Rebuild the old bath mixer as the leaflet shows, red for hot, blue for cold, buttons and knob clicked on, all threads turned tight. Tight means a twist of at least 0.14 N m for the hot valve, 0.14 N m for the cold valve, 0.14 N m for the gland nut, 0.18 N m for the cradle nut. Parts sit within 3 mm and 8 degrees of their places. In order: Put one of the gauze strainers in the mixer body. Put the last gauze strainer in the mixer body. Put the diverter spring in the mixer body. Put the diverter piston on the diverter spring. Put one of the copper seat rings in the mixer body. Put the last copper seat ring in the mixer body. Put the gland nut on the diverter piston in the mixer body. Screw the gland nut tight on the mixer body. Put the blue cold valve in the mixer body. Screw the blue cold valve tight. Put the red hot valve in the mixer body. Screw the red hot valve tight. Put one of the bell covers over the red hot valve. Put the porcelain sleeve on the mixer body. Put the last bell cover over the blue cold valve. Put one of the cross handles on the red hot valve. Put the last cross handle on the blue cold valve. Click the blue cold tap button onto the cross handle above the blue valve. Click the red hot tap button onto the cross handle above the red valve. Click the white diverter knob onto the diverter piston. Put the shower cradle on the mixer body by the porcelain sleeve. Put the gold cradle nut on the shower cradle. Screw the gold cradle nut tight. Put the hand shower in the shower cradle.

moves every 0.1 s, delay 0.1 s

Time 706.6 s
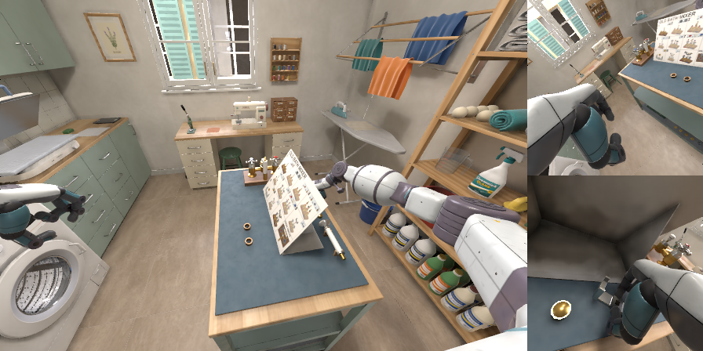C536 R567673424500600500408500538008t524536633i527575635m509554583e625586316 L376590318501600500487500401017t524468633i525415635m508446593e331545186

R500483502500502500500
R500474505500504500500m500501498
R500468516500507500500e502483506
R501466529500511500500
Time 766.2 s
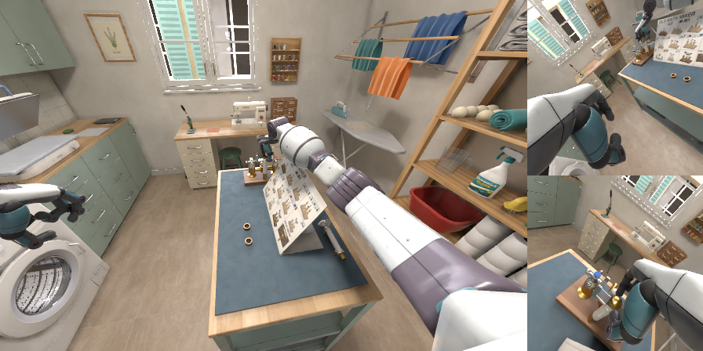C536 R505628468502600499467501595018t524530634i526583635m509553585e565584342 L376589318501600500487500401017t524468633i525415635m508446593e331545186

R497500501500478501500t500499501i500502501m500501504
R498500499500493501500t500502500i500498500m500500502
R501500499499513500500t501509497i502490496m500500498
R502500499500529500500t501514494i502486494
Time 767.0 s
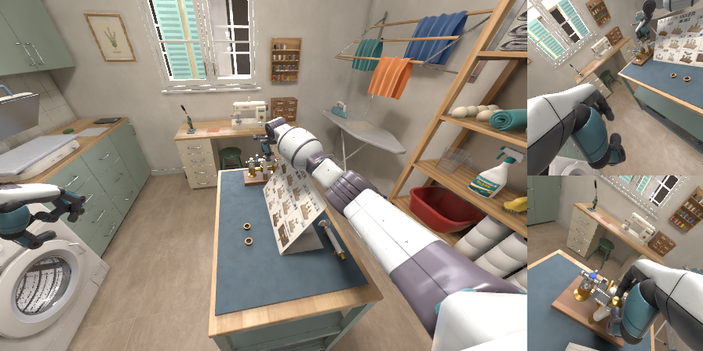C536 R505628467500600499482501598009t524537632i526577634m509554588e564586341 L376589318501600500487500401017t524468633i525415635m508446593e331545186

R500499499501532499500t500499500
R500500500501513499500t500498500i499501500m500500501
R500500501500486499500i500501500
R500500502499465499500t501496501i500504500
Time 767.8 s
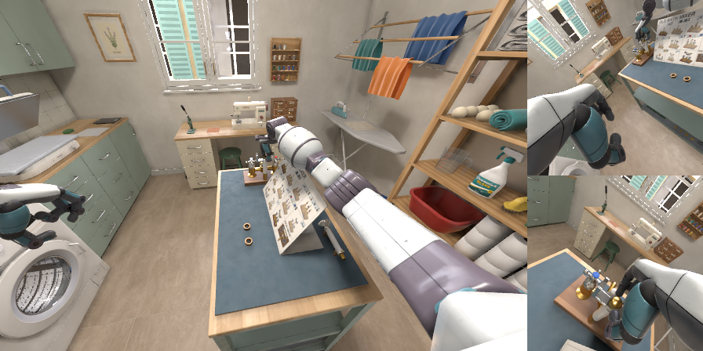C536 R505628468502600499465501594016t524532634i526581635m509554591e563585342 L376589318500600500487500401017t524468633i525415635m508446593e331545186

R498500501500473501500t500505500i501495500
Rt500500499i500498499
R500500500500508501500t500504497i501493497m500500498
R501500499500526501500t501510495i502489494m500499496
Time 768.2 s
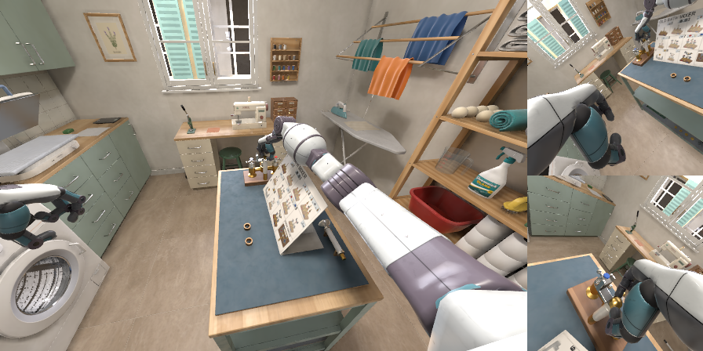C536 R505628468501600500439501580011t524535634i526578636m509554592e561581343 L376590318501600500487500401017t524468633i525415635m508446593e331545186

R501500499500536500500t501513495i502488494
R501499499500540500500t501510496i501490495m500500497e504507497
R500499498500543499500t500504499i500496499m500501500
R501499498501546499500t500499500i500501500m500501502
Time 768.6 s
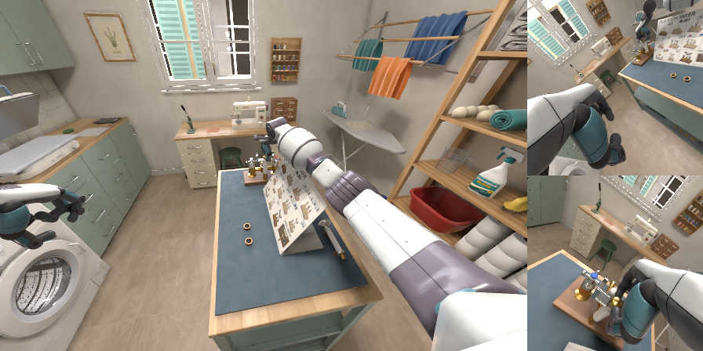C536 R505628467500600499485501599008t524536633i526577635m509554588e564586341 L376589318501600500487500401017t524468633i525415635m508446593e331545186

R500499499501536499500m500500503
R500499500500519499500t500498500i500501500
R500499501500493499500i500501500
R501500501500470499500t500497500i500502500
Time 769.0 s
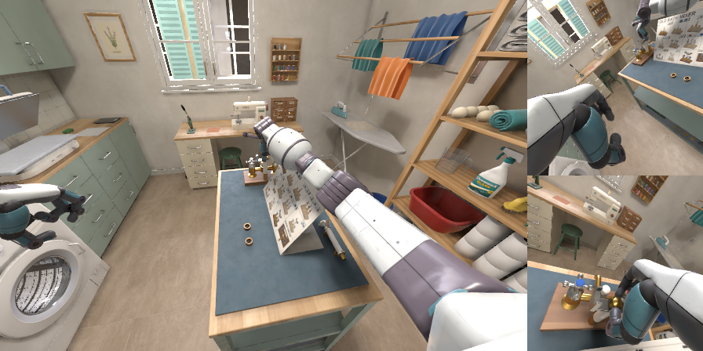C536 R505628467500600500526500597011t524535633i526578635m509554591e558586342 L376590318501600500487500401017t524468633i525415635m508446593e332545186

R502501501499457500500t500494501i499506499
R500500502499455501500t500497500i499503500m500501502
R499499502500457501500t500505500i500495500
R498500501500460501500t500511500i500496501
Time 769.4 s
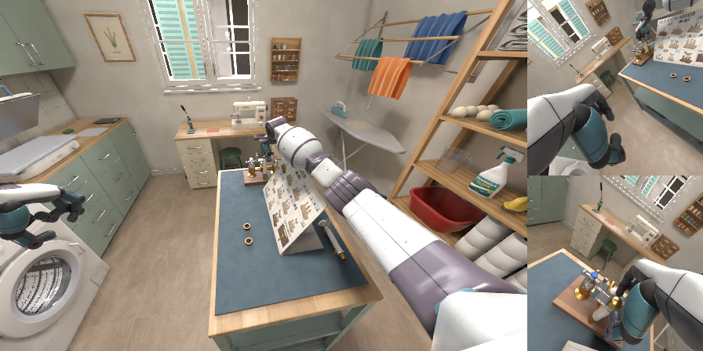C536 R505628468501600499470501595018t524530634i526583635m509554592e563586342 L376589318500600500487500401017t524468633i525415635m508446593e331545186

R498500501500470501500t500511500i500495500
R499499501500483502500t500501500i500500499
R500499500500502501500t501502497i501494497m500499498e504499500
R500500500500520501500t501507495i502490495m500499496e512507496
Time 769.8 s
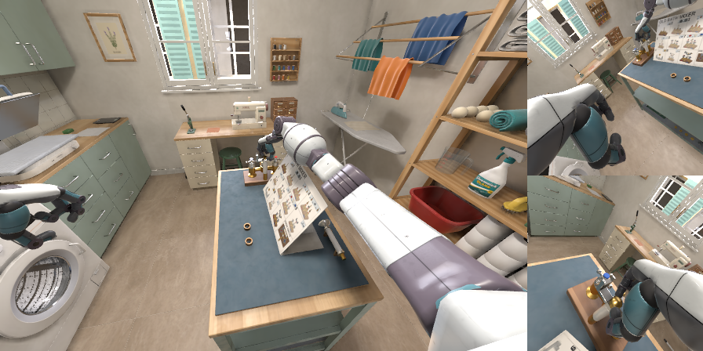C536 R505628468501600500439501579011t524536634i526579635m509555593e561582343 L376590318501600500487500401017t524468633i525415635m508446593e331545186

R501500499500533500500t501512494i502486494
R501499499500539500500i502489495m500500496
R501499498500542500500t501513495i502487495m500500496
R500499498501545499500m500500496
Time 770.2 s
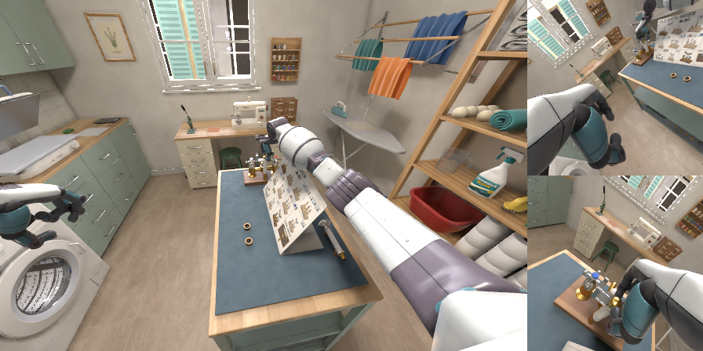C536 R505628468500600499481501598009t524536633i527576634m509554588e564585342 L376590318501600500487500401017t524468633i525415635m508446593e331545186

R500499498501540499500t502513495m500500496
R500499499500525499500m500500496
R500500500499511499500
Rm500500496
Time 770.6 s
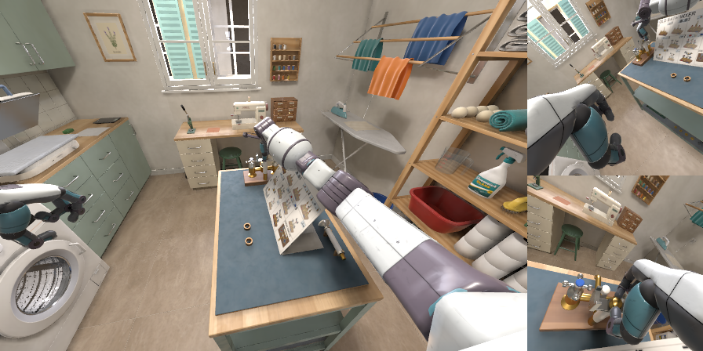C536 R505628467500600500527500596009t524536633i526576635m509554583e558586342 L376590318501600500487500401017t524468633i525415635m508446593e331545186

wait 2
Rm500502498
Rt501511495i502490495m500501499
R500500500500499500500t501504498i501496498
R500500500500498500500t500499500i500500501m500499501
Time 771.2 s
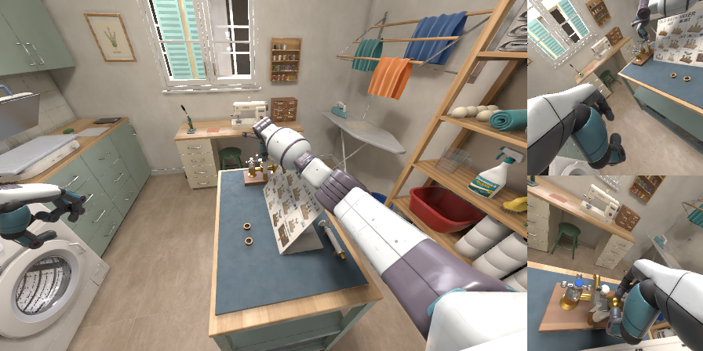C536 R505628467501600500528500596009t524536633i526576635m509556579e557585342 L376590318501600500487500401017t524468633i525415635m508446593e331545186

R500500500500498500500i500501500m500499501
R500500500499496500500t500499500
R500501501499482500500t500499499i500501499
R500500501499465501500t500497500i500502500e524501499
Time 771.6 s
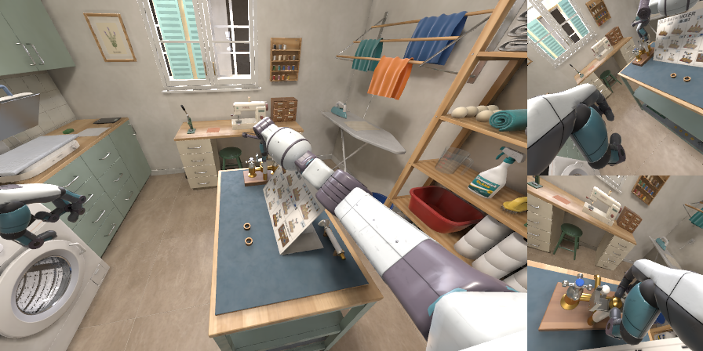C536 R505628467501600500524500597011t524535634i526578636m509554580e557585342 L376590318501600500487500401017t524468633i525415635m508446593e331545186

R501500501500457501500t500493500i499508499m500499504
R501499502500457501500t500496500i499506499m500500511
R499499502500460502500t500505500i499500500m500500513e504488504
R498499501500462502500t500512500i500501500
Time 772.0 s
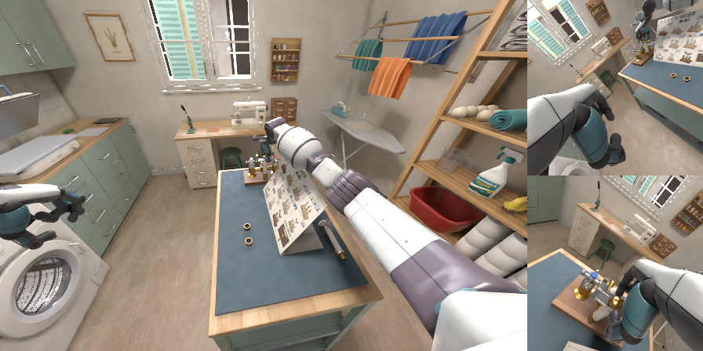C536 R505628468502600499472501596019t524529633i526584635m509553584e564585342 L376589318501600500487500401017t524468633i525415635m508446593e331545186

R498500501500470501500t500509500
R498499500500482501500t501503498i501495498m500500499
R499499500499500501500t501506496i502489496m500499496
R501500501499520501500t501510494i502486495e506515495
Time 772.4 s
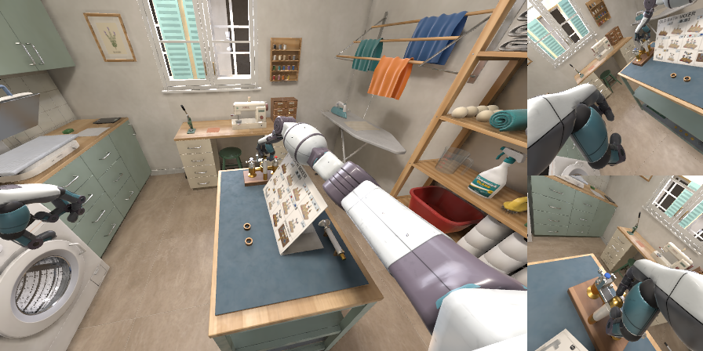C536 R505628468501600500436501577012t524536634i526583635m509554593e562580344 L376590318501600500487500401017t524468633i525415635m508446593e331545186

R501500500500535500500m500500496e504526491
R501499499501542500500t501512496i501490497m500500496
R501498499501545499500t501506499i501495499m500500499
R501499499500547499500t500499500i500500499m500500502
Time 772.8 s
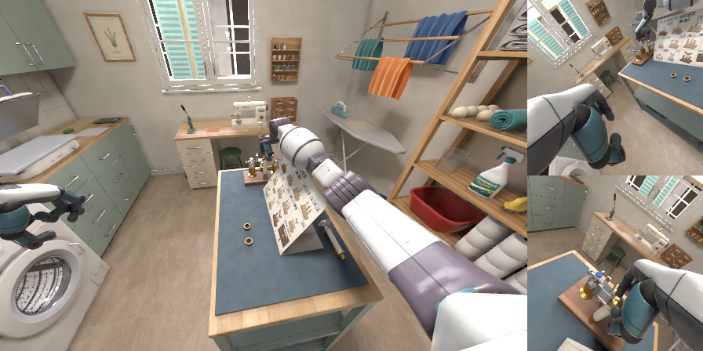C536 R505628467500600499470501595008t524537632i526578633m509554588e563587341 L376589318501600500487500401017t524468633i525415635m508446593e331545186

R501500499500543499500t500499500i500501499m500500503
R500500500501528499500t500499499i500501499
R500500500500505499500t500499500i500501500
R500500501500479499500i500502500
